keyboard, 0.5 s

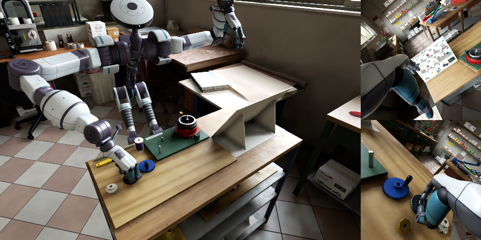R -221 729 616, 4 100 -4, 81 -5 -59, 8, tips 24 38 133, 26 77 135, 9 54 92. L 306 322 1308, 0 100 0, -49 0 87, 119, tips 21 14 152, 30 -130 154, 6 -130 154. Base. Camera 746, 0 56 83, 100 0 0

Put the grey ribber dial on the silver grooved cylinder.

R> f1 x8 thumb 1 12 -5 index 2 -10 -5 middle 0 -1 -6
